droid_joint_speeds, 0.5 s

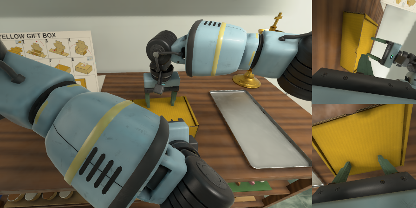R joints 136 18 -103 78 -79 83 60, 596 -84 95, 7 0 -100, 4 100 0, 80. L joints 141 -7 -107 120 -133 101 37, 450 -75 127, 88 -3 -47, 47 -2 88, 0. Torso joints 339. Base. Head -8 41. Camera 219 -12 428, 74 -11 -66, -14 -99 0

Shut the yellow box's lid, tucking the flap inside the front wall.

[0.06, 0.11, 0.11, 0.03, 0.08, 0.09, -0.48, 0.45, 0.17, 0.42, 0.03, 0.40, 0.00, -0.10, -0.07, 0.86, 0.000, 0.000, 0.000, 0.000, 0.00, 0.00]
